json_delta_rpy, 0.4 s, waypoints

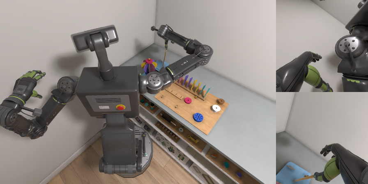R 527 -382 237, 15 -11 -98, 73 -66 18, 64, tips 15 7 124, 24 86 125, 6 86 125, -9 40 66, -21 39 60. L 9 343 374, 69 14 -71, -73 17 -66, 96, tips 15 12 123, 21 -106 124, 4 -106 125, -13 -107 122, -28 -104 102. Base. Camera -441 -162 879, 61 3 -79, 0 -100 -4

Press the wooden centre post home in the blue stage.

{"right": {"position": {"x": 1.5, "y": 0.8, "z": -8.8}, "rotation": {"roll": 0.0, "pitch": 0.1, "yaw": 0.0}, "grip": 0.66, "thumb": {"thumb_x": 0.1, "thumb_y": 0.3, "thumb_z": -0.2}, "index": {"index_x": 0.0, "index_y": 0.2, "index_z": 0.0}, "middle": {"middle_x": 0.0, "middle_y": 0.2, "middle_z": 0.0}, "ring": {"ring_x": 0.0, "ring_y": 0.0, "ring_z": 0.1}, "little": {"little_x": 0.2, "little_y": -0.1, "little_z": -0.4}}, "left": {"position": {"x": -0.1, "y": 0.2, "z": 0.0}}, "base": {"forward": -0.1, "left": -0.2, "turn_left": 0.0}}
